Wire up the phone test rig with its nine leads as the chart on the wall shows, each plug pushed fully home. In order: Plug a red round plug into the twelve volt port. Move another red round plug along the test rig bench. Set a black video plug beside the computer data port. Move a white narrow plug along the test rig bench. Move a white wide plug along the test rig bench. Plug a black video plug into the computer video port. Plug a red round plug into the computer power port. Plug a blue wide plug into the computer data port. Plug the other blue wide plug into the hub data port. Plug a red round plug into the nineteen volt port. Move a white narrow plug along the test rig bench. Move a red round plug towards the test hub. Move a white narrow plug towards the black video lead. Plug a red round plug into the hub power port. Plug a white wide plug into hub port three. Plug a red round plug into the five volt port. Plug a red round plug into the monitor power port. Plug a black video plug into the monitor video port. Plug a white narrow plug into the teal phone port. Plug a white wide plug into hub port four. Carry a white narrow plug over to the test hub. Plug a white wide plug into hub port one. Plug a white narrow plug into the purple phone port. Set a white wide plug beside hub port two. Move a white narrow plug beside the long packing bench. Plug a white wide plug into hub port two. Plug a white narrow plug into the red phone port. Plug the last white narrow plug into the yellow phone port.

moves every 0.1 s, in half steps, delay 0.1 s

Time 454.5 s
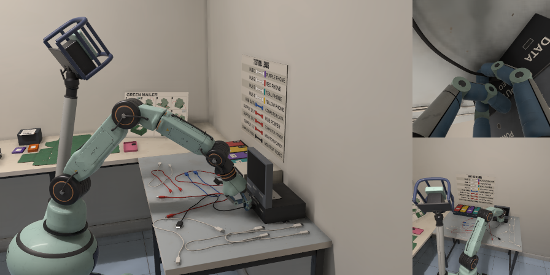C517 R537668569540591510588459523012t500528601i508505645m498504646e434576576

R505498503i501512503m501498497
R502498501t500500501m500498498
R499500502m501498498
Rt500500502
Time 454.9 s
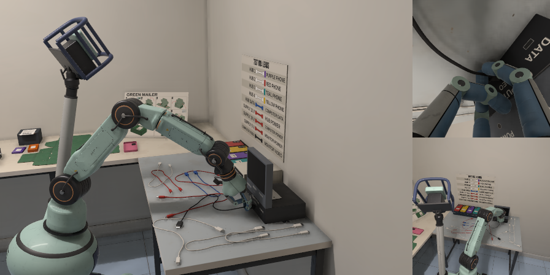C517 R536668569540591511588459523014t500528601i508506646m495504645e433576576

R502498501m501498499
Ri501511503
Rt500500498
Ri501511503
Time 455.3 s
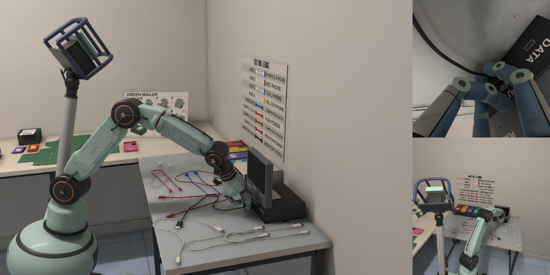C517 R536668569540591510588459523014t500528601i507507647m494503645e433575576

Ri505513500m492505500
Ri504511499
Ri504511499m491506501
Rt500500501i505510499m492505502
Rt500500502i506511500
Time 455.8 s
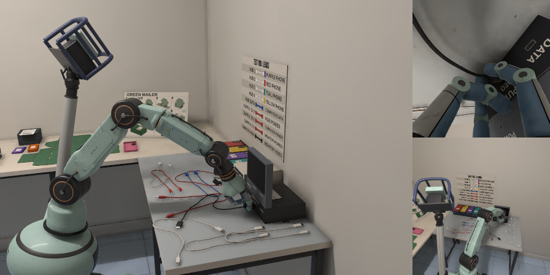C517 R536668569540591510588459523022t500528600i508509644m486508646e433576576

Ri509512502
Ri514514506
Ri515514506
Ri515514506
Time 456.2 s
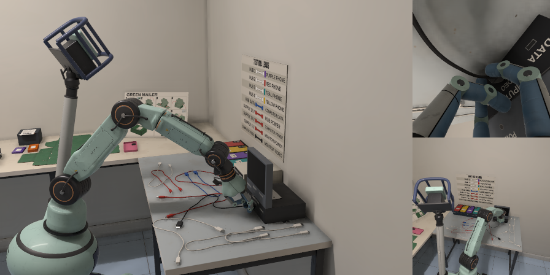C517 R536668568540591510588459523027t500528602i513509643m482511647e433575576

Ri511514505
Ri503505503
Ri496493500
Ri493489498
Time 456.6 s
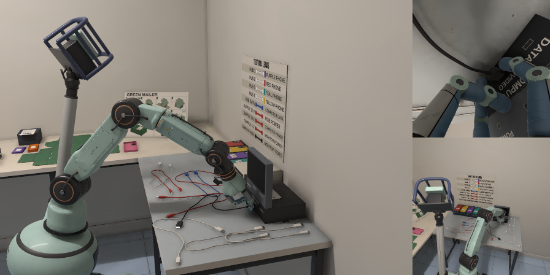C517 R536667569540591510588458523039t500528602i525523649m482511647e433575576

R498490499t500480519i505496487m489506490
R494468498t500451530i506500484m490505486
R478454496500514500500t500454525
R455454497500540503500t500471511i499498494m501500494
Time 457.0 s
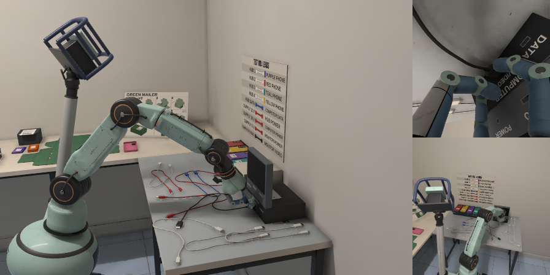C517 R536664569541591510588458523026t500508621i524515638m476513638e432574576

R440464501501562506500i494496498m507497498
R434480502500574507500t500496501i495497500m505497500
R437494502500576507500t500499500i496498500m504497500
R440500501501578506500t500502499i499500499m501499499
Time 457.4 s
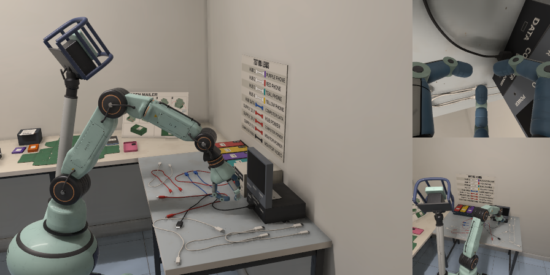C517 R522657568538592492590461479032t500478633i521512633m479512633e418565582

R443502501501578506500t500505498i497498497m504498497
R444502502503580507500t500500499i498499499m503499499
R447502502504580505500t500502498i494496497m507496497
R451502499504578505500t500498502i500500502m500500502
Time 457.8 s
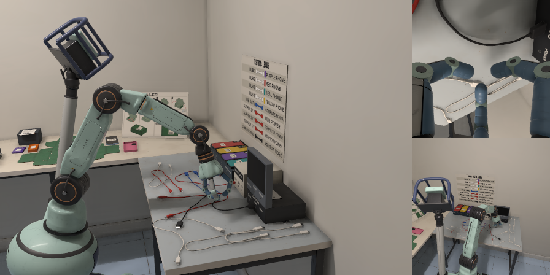C517 R510657568525594475564465432025t500480631i519511631m482510631e415563584

R451502499504578505500t500501500i499499500m501499500
R451502499505578503500t500498502i502501502m497502502
R448502500503580502500
R450502498503578502500
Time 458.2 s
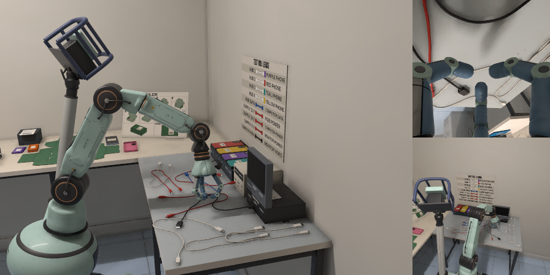C517 R498657567506595469516468406024t500480632i518510632m483510632e415563584

R448504497504578501500
R445502498504578501500
R445502498506578499500
R442502498506578499500
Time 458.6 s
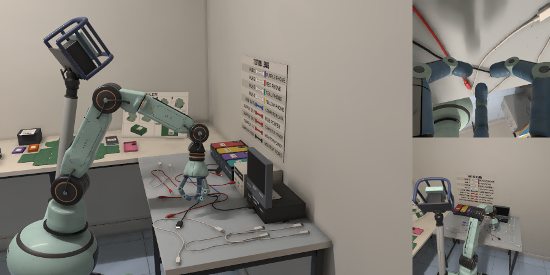C517 R486658567489596474461472413026t500479633i518510632m482511632e414562584

R438502497506576499500
R435502495503572500500
R439502496501562498500
R454502499501546498500
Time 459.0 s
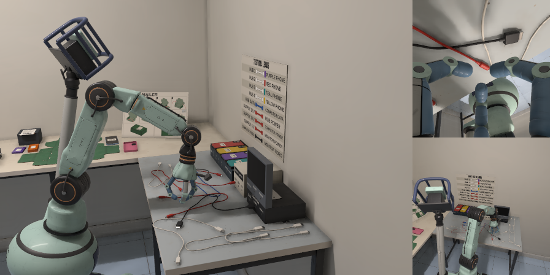C517 R472659567479597486420475445026t500479633i518510632m482511632e407559582

R471500499500528500500
R487500501
R497500500502502501500
hold
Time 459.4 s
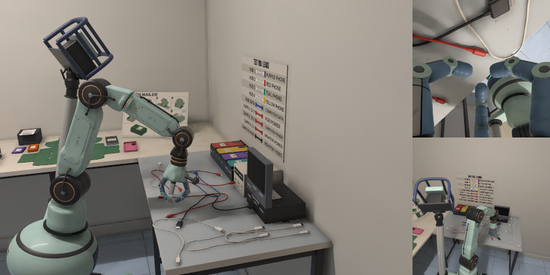C517 R467659567478597490411476460026t500479633i518510632m482511632e404558582

hold
Rt500510504
hold
Rt500517495
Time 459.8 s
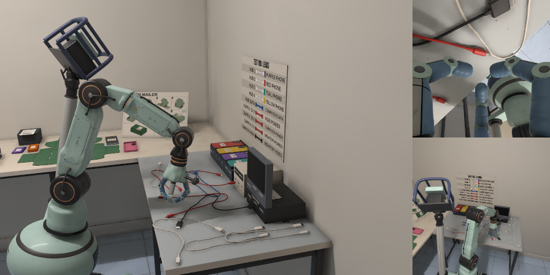C517 R467659567478597491411476460023t500484635i518510632m482511632e404558582

Rt500520488
Rt500520487
Rt500518485
Rt500516484
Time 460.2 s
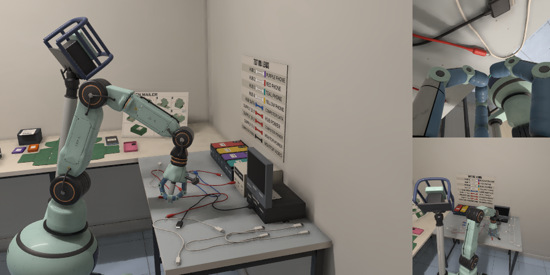C517 R467659567478597491411476460017t500507624i518510632m482511632e405558582

Rt500515483
Rt500513484
Rt500508490
hold
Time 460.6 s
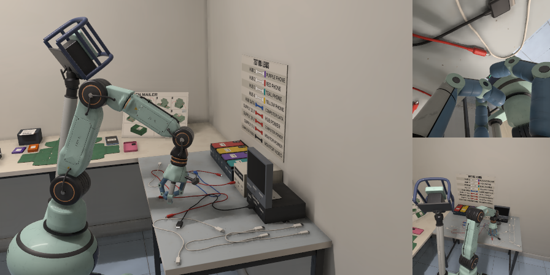C517 R467659567478597491411476460028t500524605i518510632m482511632e405558582

Rt500501499
R500502500
R502510501500498500500t500500501
R503520502500494500500
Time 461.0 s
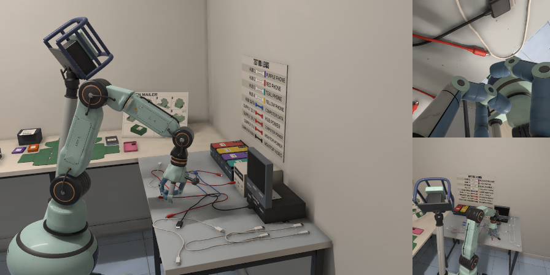C517 R467659567478597491412476460031t500528601i518510632m482511632e405558582

R503534502500488500500t500500501
R502546504500486500500t500500501
R502550504498486499500
R500546503498488499500
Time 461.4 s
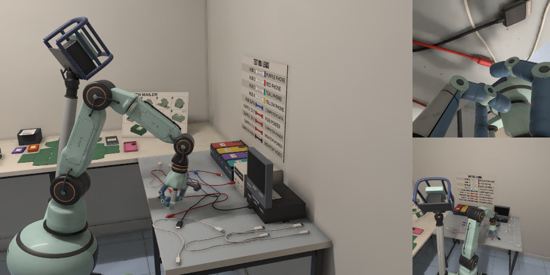C517 R468669568479597488416476452031t500528602i518510632m482511632e409560582

R499536502
R500524500
R500516500t500500499
R500512500
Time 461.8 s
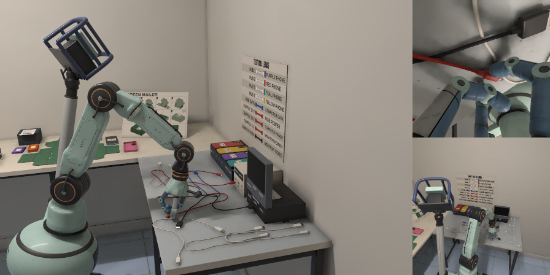C517 R468675568479597487417476449031t500528602i518510632m482511632e412562582

Rt500500501
Rt500500501
hold
hold
R502500497
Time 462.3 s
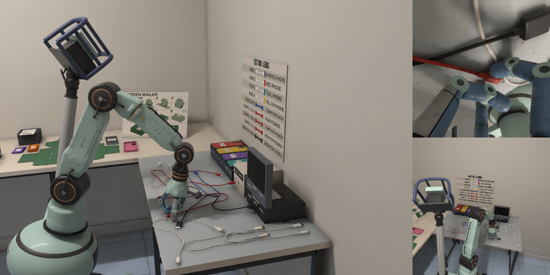C517 R468675568479597487417476449031t500528603i518511632m482511632e412562582

R505496496t500500499
hold
hold
hold
Rt500500501
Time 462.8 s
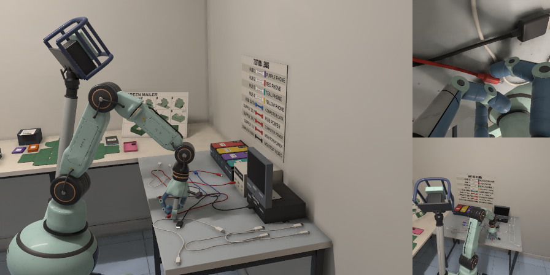C517 R468674567479597487417476449031t500528602i518511632m481511632e412562582

hold
hold
R498500499
R497500500
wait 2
Ri496498502m504497502
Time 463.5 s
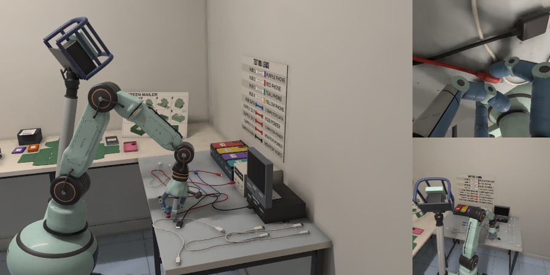C517 R468674567479597487417476449031t500528603i518511632m481511632e412562582

Ri493496502m507496502
Ri491495499m509495499
Ri491494497m509494497
Ri490494495m510493495
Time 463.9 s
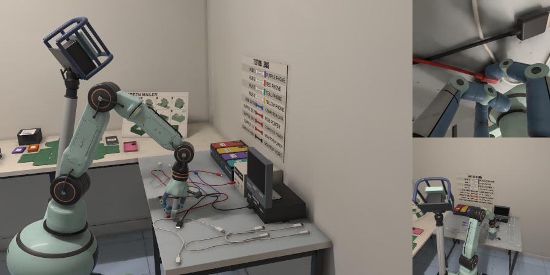C517 R468674567479597487417476449022t500528603i512507633m488507634e412562582

Ri489495495m511494494
Rt500500498
Rm511497494
Rt500500498
hold
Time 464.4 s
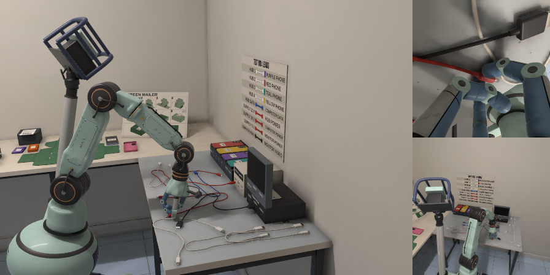C517 R468674567479597487417476450019t500528600i512503634m488503634e412562582

hold
R500492500t500500501
R500482500
R500470500
R500464500
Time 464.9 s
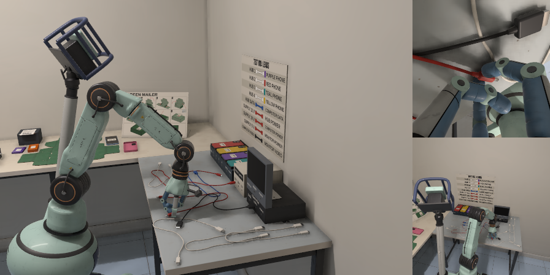C517 R468671567479597487417476450019t500528601i512503634m488503634e410561582

R500468500
R500478500
R500490500
hold
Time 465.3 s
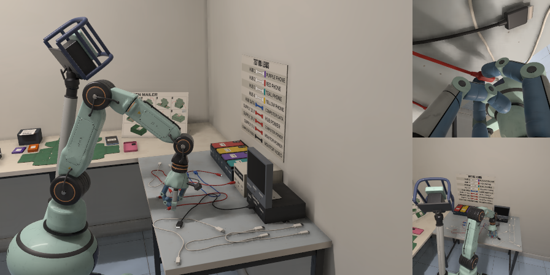C517 R468665567480597487417476449019t500528601i512502634m488503634e407560582

hold
R503480500
R510462497500496500500
R534462490500476500500
